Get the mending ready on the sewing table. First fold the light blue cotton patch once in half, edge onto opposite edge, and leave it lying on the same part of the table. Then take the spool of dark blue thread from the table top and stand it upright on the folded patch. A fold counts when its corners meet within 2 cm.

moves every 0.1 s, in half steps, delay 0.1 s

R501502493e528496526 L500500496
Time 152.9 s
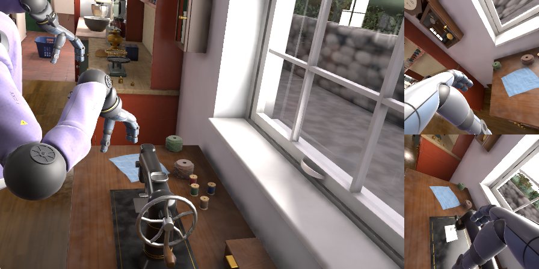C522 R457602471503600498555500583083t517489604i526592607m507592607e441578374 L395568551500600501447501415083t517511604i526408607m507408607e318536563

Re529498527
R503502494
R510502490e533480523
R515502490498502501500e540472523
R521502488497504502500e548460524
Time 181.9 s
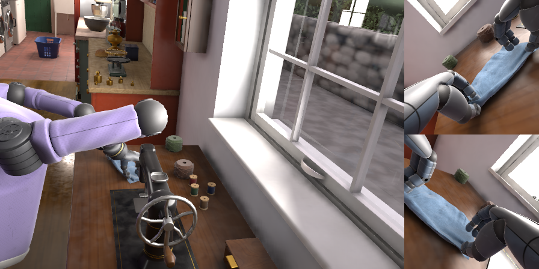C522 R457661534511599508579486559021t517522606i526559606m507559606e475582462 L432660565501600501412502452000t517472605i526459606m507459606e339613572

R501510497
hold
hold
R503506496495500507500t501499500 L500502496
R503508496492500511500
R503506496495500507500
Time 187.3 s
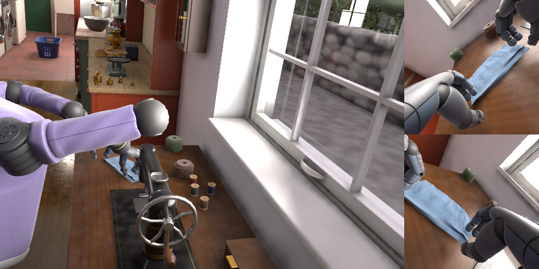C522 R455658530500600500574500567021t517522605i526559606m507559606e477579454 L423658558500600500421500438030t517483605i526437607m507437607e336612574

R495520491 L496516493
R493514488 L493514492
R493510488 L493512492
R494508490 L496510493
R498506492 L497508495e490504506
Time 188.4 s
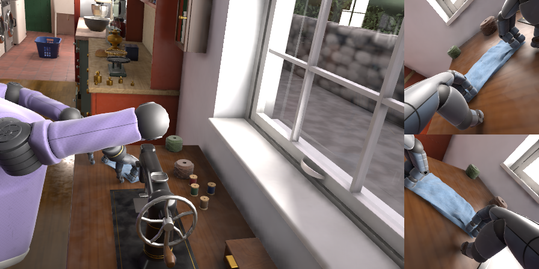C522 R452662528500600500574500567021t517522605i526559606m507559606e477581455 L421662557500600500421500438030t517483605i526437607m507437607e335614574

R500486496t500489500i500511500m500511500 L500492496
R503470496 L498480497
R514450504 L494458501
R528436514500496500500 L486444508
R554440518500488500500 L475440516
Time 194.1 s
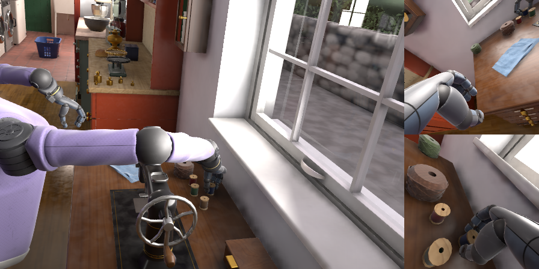C522 R526659524500600500554500584023t517517605i526556607m507556607e481591439 L391635573500600500421500438030t517483605i526437607m507437607e304600586

Ri500494500
Rt500505499i500497499m500498499
Rt500509499i500495498m500497499
Rt501512498i500493497m500496498
hold
Ri500493498m500496499
Rt500507499i500495499m500497500
hold
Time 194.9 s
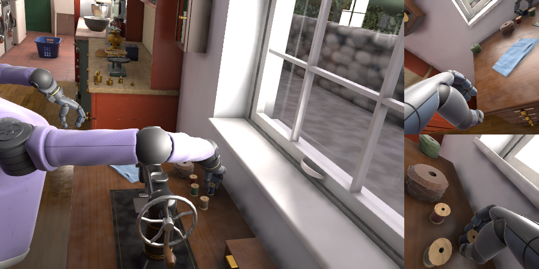C522 R526659524500600500554500584021t517519605i526555607m507555607e481591439 L391635573500600500421500438030t517483605i526437607m507437607e304600586

Rm500497499
R500494496t499508499
R500480496
R494462497
R485446497500498500500
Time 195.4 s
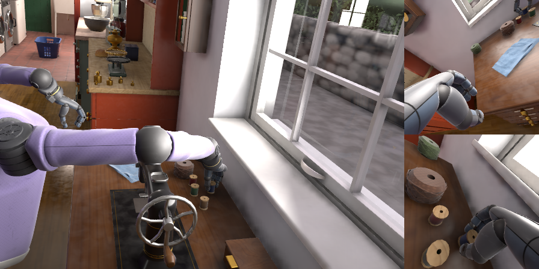C522 R526655525500600500554500584021t517518606i526555607m507555607e480589438 L391635573500600500421500438030t517483605i526437607m507437607e304600586

R470438499500494500500
R450440505500492500500
R432450513500492500500
R419466522500492500500
R408482528499490503500
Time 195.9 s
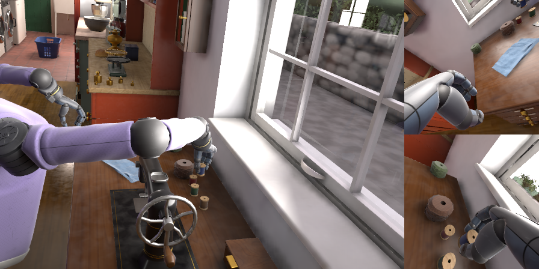C522 R511641528501600500549500587021t517518606i526555607m507555607e479582433 L391635573500600500421500438030t517483605i526437607m507437607e303600586

R404490533499490503500
R404496533500490500500i500494498
R407502534500490500500i500495498
R409506534501492502500e491480571
R407510535501492502500e489482579
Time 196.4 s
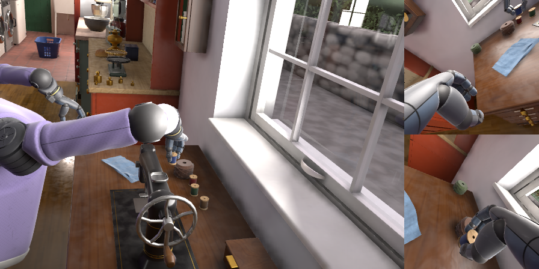C522 R485640539500600500541500591021t517518606i526555607m507555607e477575440 L391635573500600500421500438030t517483605i526437607m507437607e304600586

R407514535500492500500e487486587
R408518537500492500500
R411522538500492500500
R411524538500492500500e479504598
R413526537501492502500e482520595
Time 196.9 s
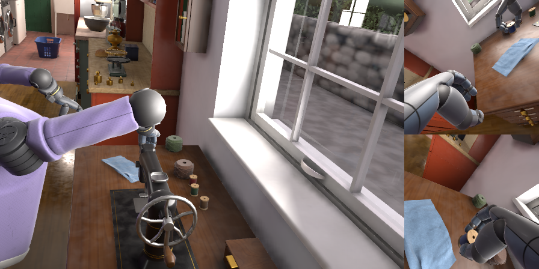C522 R461645550500600500534500594021t517518606i526555607m507555607e474572456 L391635573500600500421500438030t517483605i526437607m507437607e304600586

R420532533501494502500e481526593
R437534526500496500500
R459532513
R481522503
R496510497
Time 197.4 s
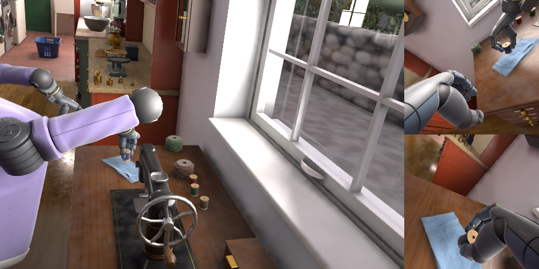C522 R446652557500600500530500595021t517518606i526555607m507555607e471576468 L391635573500600500421500438030t517483605i526437607m507437607e304600586

hold
R502502495
hold
R502508495
R502516495
R502522495
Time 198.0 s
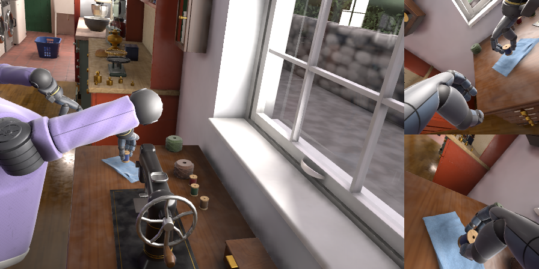C522 R446655556500600500530500595021t517518606i526555607m507555607e471577469 L391635573500600500421500438030t517483605i526437607m507437607e304600586

R503526496
R501524497
R500518496
R500510496
hold
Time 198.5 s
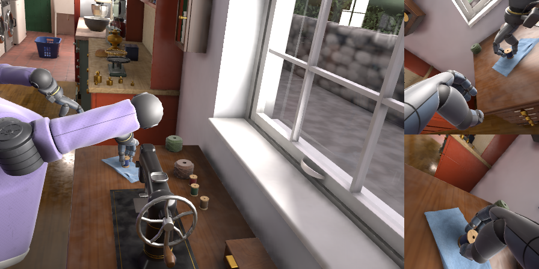C522 R446659557500600500530500595021t517518606i526555607m507555607e472580470 L391635573500600500421500438030t517483605i526437607m507437607e304600586

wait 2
Rt500504499i500497499m500499499
Rt499500500i500499500m500499500
Rt500498500i500502500m500502500
Rt500496500i500504500m500504500
Rt500491500i500513500m500514500
